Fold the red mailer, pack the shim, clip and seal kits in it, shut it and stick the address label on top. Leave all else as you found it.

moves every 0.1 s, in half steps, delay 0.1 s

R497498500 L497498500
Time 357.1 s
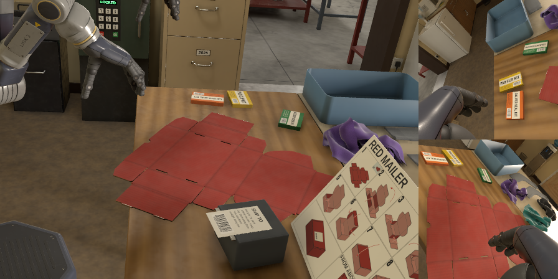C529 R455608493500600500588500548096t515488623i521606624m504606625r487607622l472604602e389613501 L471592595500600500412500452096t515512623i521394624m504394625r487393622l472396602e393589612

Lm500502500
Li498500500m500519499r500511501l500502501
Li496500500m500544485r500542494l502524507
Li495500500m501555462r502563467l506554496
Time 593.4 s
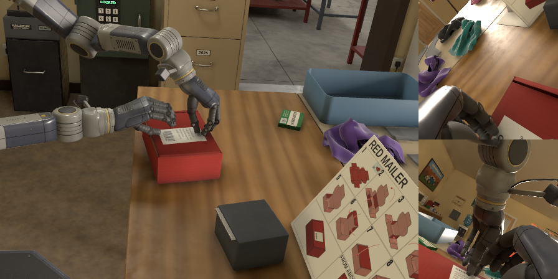C529 R483639517571561536560421513033t515522624i521570625m504570625r487571621l472573609e366634454 L508644523500600499403500523002t515462624i521445625m504444625r488444621l472441609e423607579

Li501494502
hold
R484500496 Lt500501500
R456502488 Li501492502
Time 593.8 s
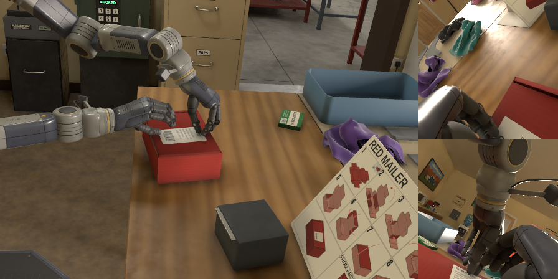C529 R483639517571561536561421513031t515524624i521570625m504570625r487571621l472573609e366634454 L508644523500600499403500523000t514460624i521446625m504445625r488444621l472441609e423607579

R439510480496504499500e444484472
R436520477490508496500 Lt501502500i500491502
R440532476486512495500 Lm499497501
R447538477484512496500 Lt501502501
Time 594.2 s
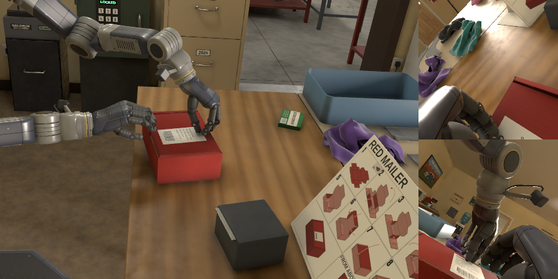C529 R470642512574561530560421515031t515524624i521570625m504570625r487571621l472573609e356631448 L508644523500600499403500523001t514461623i521445625m504444625r488444621l472441609e423608579

R463548484489508497500 Li500494502m500498501
R489556495 Lt501497499i500499500m500501500
R510552501 Lt502493497i500503499m500503499
R523534505 Lt502492497i500504499
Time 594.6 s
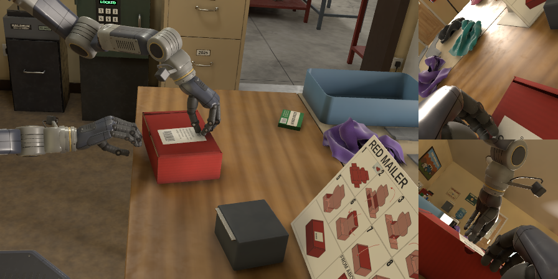C529 R464653509576561522559421517031t515524624i521570625m504570625r487571621l472573609e353628442 L508644523500600499403500523001t514460624i521445624m504444625r488444621l472441609e423608579

R526516508 Lt501493498
R524504509 Lt501493498i500503499m500501500
R519500507 L489516506503498503500
R509500503 L486514503503496503500t501495498
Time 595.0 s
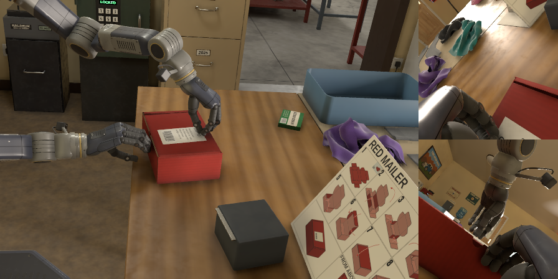C529 R470656510576561522559421517031t515524624i521570625m504570625r487571621l472573609e358630444 L508644523500600499403501523000t515456622i521447624m504447624r488444621l472441609e423608579

L480514500502494504500t500506502i500497502m500497501
L472514498502492504500
L463516492502492504500t500506502e487512505
R501500501499500501500m500503501 L456518488502492504500i499500500
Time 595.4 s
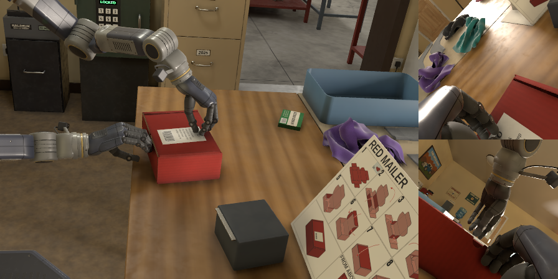C529 R470656511576561522559421517030t515524624i521570625m504568624r487571621l472573609e358631444 L506644524501600500402501518005t515460624i521443626m503439626r488444621l472441609e421609579

L452520484500492506500i499501500m501508499
L446522481499492507500m502515496
Rm500505502 L443526479499492510500m504522494
L441528477499492510500i501501499m505530491
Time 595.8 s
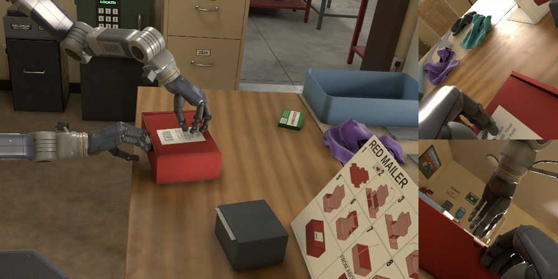C529 R470656511576561521559421517029t515524624i521569625m504566624r487571621l472573609e358630444 L499643522504600501401504510015t515462624i520444626m499420631r488444621l472441609e418612580

Rm500507503 L439528474499492513500m505537490
Ri499502501m500509503 L436528475497492514500m506546486
Ri500501501 L453516488499490507500m501515493
Rm500507501 L456516488500492506500t500502501m500496502
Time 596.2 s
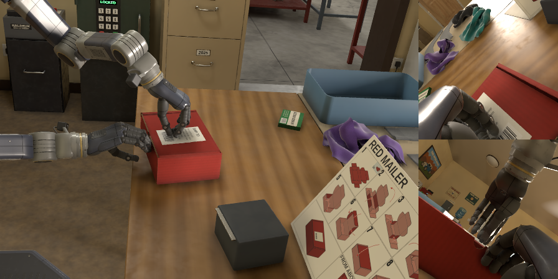C529 R470656510576561522559421517030t515524624i521570625m504569626r487571621l472573609e358631444 L489645518501600500400501503000t515461624i521444625m506454621r488444621l472441609e415616578

L464516491500494506500m499491504
Lt500502501i499500501m499491504
R504500501i500501500m500507501 L490516499
Lt500501500
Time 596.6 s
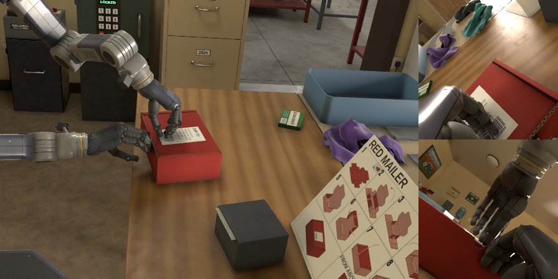C529 R470656510576561522559421517030t515524624i521570626m504569625r487571621l472573609e358631444 L484645517501600499400501500002t515462625i521444626m505446625r488444621l472441609e412618577

hold
L490518502502508504500m500499500
L486518500503522506500e493502516
Rm500507502 L480518498503532506500i501501499e491504521
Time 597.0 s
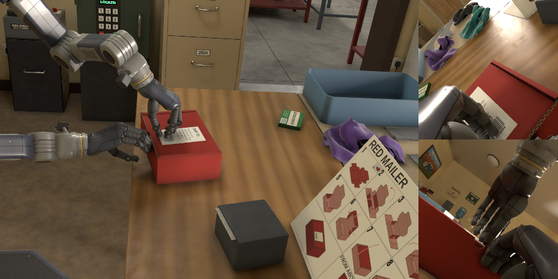C529 R470656510576561522559421517031t515524624i521570626m504569625r487571621l472573609e358631444 L484645517501600499400501504004t515463625i520443626m504444625r488444621l472441609e412618578

L477518495502536504500e485506522
Rm500508502 L480518495502530504500
L487516499i500502499
Li500501500
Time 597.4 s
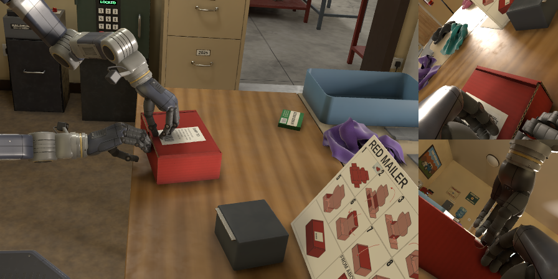C529 R470656510576561521559421517031t515524624i521570626m504570625r487571621l472573609e358631444 L481645516501600500403501526003t515462624i521444625m504444625r488444621l472441609e410618582

hold
hold
Re496502510
Re491502519
Re488500521 Lm500499501
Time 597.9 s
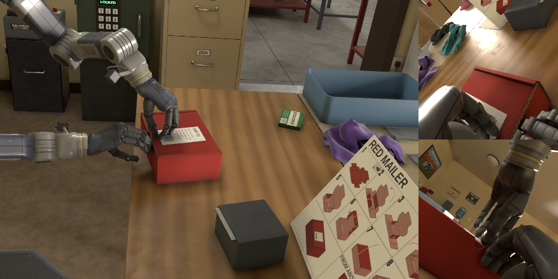C529 R470656510576561521559421517031t515524624i521570626m504570626r487571621l472573609e358631445 L481645516501600500403501526002t515462624i521445625m504444625r488444621l472441609e410619582

Re489500523
Re489500523 Li500499501
Re489500523
Rt500499500i500501500m500509501r500501500l500501500e491500521 Lt500503500i500497501m499497501r500498500l500498500
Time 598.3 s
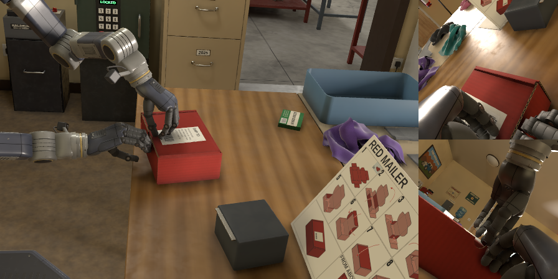C529 R470656510576561521559421517031t515524624i521570626m504570626r487571621l472573609e355630449 L481645516501600500403501526002t515462624i521445625m504444625r488444621l472441609e410619582

R491492495499498501500t500490500i500510500m500519500r500510500l500510500 L493498502t500510500i500486501m499487501r500491500l500493500
R471482484499496504500t500484500i500518499m500525499r500513500l501513500 L494474506502498504500t500518500i500477500m499477501r500483500l500487500
R473470477496494510500i500514500m500523498r500513500 L498458517500492500500t500524500i500471499m500475500r500480501l499480501
R488462472493492516500i500506500m500505499 L492456531500484497500t500521500i500479499m501481499r500479500l500479500
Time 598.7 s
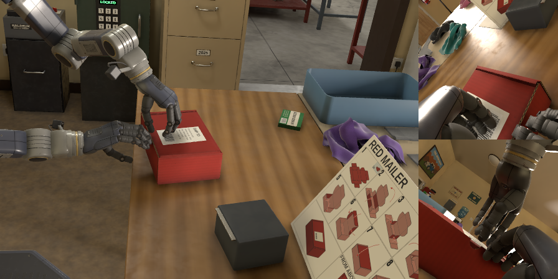C529 R467654508574563522561423519059t515513625i521583625m504590625r487581622l473584609e350629450 L481642517499600500403499525032t515475625i521428626m503427626r488431621l472432610e411618582

R499456475493492519500m500494500 L491462541500480494500i500490500m501491499r500487500l501485499
R504454476493492521500m500490501l500501500e472486598 L492468543500480494500i500498500r500492500l501492499
R508454474492490520500e495492601 L494468544500480494500i500501500
R509456470492490523500l500501500e519502579 L495468545500480494500r500499500
